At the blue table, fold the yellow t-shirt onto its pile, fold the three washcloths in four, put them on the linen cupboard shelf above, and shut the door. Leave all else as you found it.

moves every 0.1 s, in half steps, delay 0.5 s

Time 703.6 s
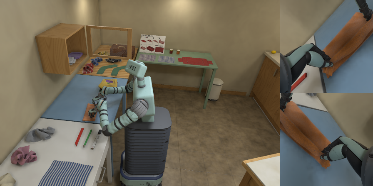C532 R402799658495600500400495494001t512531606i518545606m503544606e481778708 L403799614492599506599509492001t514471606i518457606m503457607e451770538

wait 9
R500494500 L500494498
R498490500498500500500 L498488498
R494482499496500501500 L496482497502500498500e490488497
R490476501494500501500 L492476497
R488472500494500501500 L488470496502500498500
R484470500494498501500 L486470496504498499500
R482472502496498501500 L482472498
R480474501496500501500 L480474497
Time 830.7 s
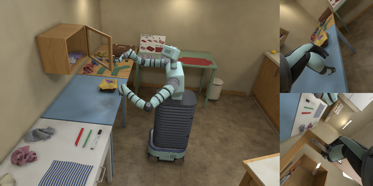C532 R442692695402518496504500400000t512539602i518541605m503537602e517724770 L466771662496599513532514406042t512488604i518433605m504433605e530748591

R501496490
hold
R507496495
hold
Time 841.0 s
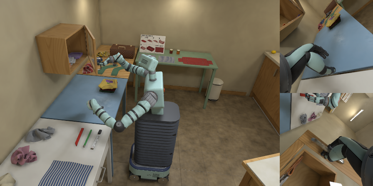C532 R410692674402517512488500401000t511541601i518537604m503538602e481729742 L411771598496599513532514406042t512488604i518433605m504433605e475748527

R452496480502506502500
R452496482502506500500
R456496482500506500500
R458496484500506502500
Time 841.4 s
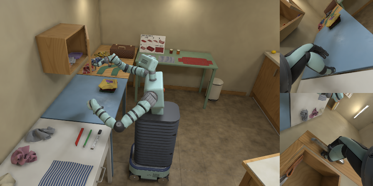C532 R399692670403518517483500402000t511541601i518537604m503538602e474728734 L411771598496599513532514406042t512488604i518433605m504433605e475748527

R459496487500506502500
R463496487500506500500
R467496490
R471496490500504500500
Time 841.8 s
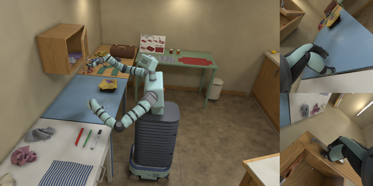C532 R387692667404518521479500402000t511541601i518537604m503538602e469726727 L411771598496599513532514406042t512488604i518433605m504433605e475748527

R473496490
R477496493500504502500
R479496493
R481496493502504500500
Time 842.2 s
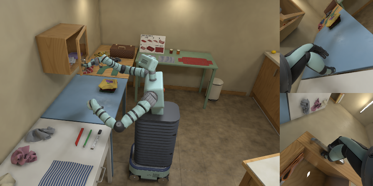C532 R378692665405518525475500403000t511541601i518537604m503538602e466724720 L411771598496599513532514406042t512488604i518433605m504433605e475748527

R485496494
R489496494500502500500
R491496495
R493496495500502502500
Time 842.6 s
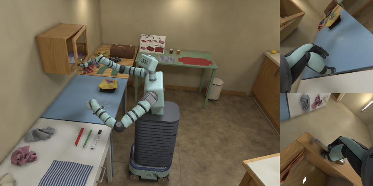C532 R371692665405517527472500404000t511541601i518537604m503538602e464722715 L411771598496599513532514406042t512488604i518433605m504433605e475748527

R495496493
hold
hold
R505496495
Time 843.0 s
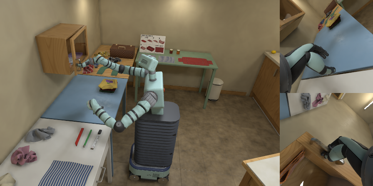C532 R367692665406518529471500404000t511541601i518537604m503538602e463721712 L411771597496599513532514406042t512488604i518433605m504433605e475748527

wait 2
R501496496
R497496496
R495496495
R492496497
R492496497
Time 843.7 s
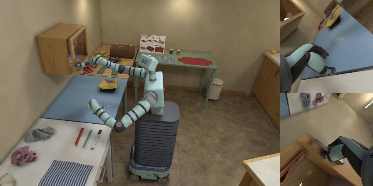C532 R365692664406517529470500405000t511541601i518537604m503538602e463720711 L411771597496599513532514406042t512488604i518433605m504433605e475748527

R494496497
R496496497
R496496497
R498496498
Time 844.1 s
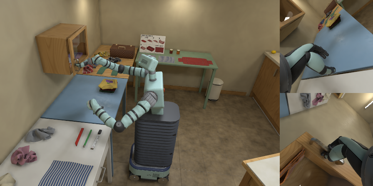C532 R363692664406517529470500405000t511541601i518537604m503538602e463719710 L411771597496599513532514406042t512488604i518433605m504433605e475748527

R498496498
R498496498
R500496498
R504496499
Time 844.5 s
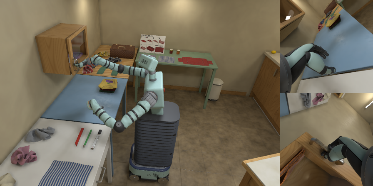C532 R361692664406517529470500405000t511541601i518537604m503538602e462718708 L411771597496599513532514406042t512488604i518433605m504433605e475748527

R506494499t507526483
R504494499
R504496499
R502496498
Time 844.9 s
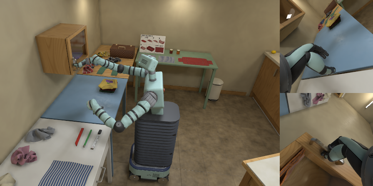C532 R359692665406517530470500405000t511541601i518537604m503538602e462717707 L411771597496599513532514406042t512488604i518433605m504433605e475748527

R500496500
R500496500
R498496500
R496496499
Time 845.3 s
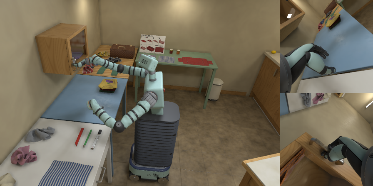C532 R358692665406517529470500405000t511541601i518537604m503538602e462717706 L411771597496599513532514406042t512488604i518433605m504433605e475748527

R494496501
R502498500
hold
hold
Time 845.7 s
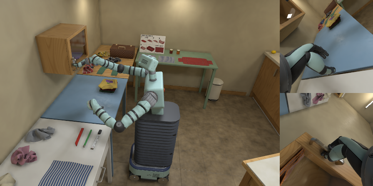C532 R358692664406517529470500405000t511541601i518537603m503538602e462716706 L411770597496599513532514406042t512488604i518433605m504433605e475748527

hold
hold
hold
R502496498t506524485i497482489
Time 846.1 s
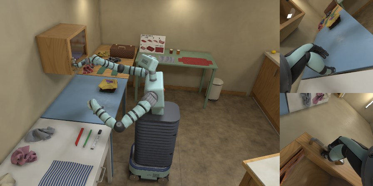C532 R358692664406517529470500405000t511541601i517537603m503538602e462716706 L411770597496599513532514406042t512488604i518433605m504433605e474748527

R504496499t502512495i499492496m501497499
R506496497t500499500i500501500m500501500
R508494497
R510494497t500499500i501501500m500502500
R510496497t500498500i500501499m499502500
Rt500496500i500502499m499504500
Rt500484502i501513502m498512502
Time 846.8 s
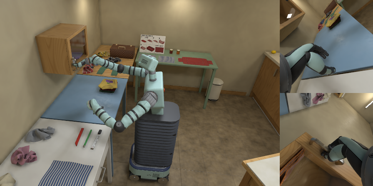C532 R358692664406517529470500405000t511540602i517537604m503538602e462716706 L411771597496599513532514406042t512488604i518433605m504433605e474748527

Rt501472503i502517502m499519503
Rt502464502i502521501m500520503
Rt501480501i499517500m500517501
Rt501494501m501515501
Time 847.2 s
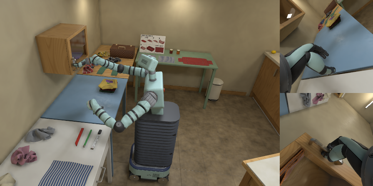C532 R359692664406517529470500405000t511540601i518541604m502539602e462717707 L411771597496599513532514406042t512488604i518433605m504433605e475748527

Rt500502501i499507500m501513501
Ri498505499m502512501
Ri499503500m503510502
Ri499500500m503510502
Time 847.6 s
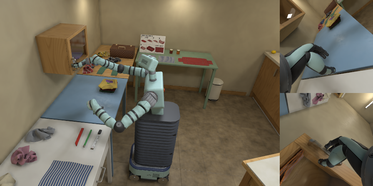C532 R360692664406517529470500405034t512511604i520560606m502557604e462717706 L411770597496599513532514406042t512488604i518433605m504433605e475748527

hold
hold
R504498499
R513496494m500508502
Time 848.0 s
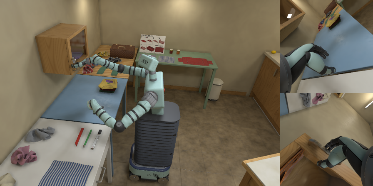C532 R360692664406517529470500405045t512510605i518569605m503566604e462717707 L411770597496599513532514406042t512488604i518433605m504433605e474748527

R530490488m499500501
R548486486m498494500
R560486488500500498500
R562490490m499496499
R559494496500498498500
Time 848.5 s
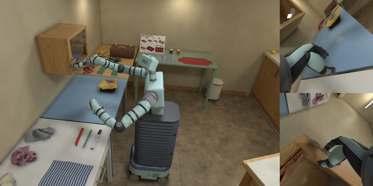C532 R361692663406517529470500404048t512510605i517569605m506574606e462717707 L411771597496599513532514406042t512488604i518433605m504433605e474748527

R555500499499496496500
R556502507499494496500
R556504516499494496500
R557504524499494496500
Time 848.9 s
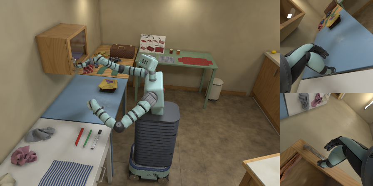C532 R371690660406517529470500405046t512511605i517569605m504570606e463719710 L411770597496599513532514406042t512488604i518433605m504433605e475748527

R557508528499494496500
R556512536501494496500
R555514542501494496500
R551516543499494496500
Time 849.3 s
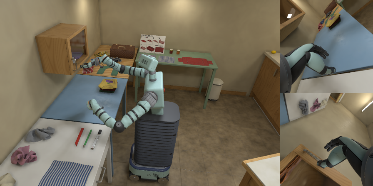C532 R383690660406520526473500404045t512511605i517569605m503568605e465722716 L411771597496599513532514406042t512488604i518433605m504433605e475748527

R543516542499494496500
R532512532499496496500
R521508521
R511502510
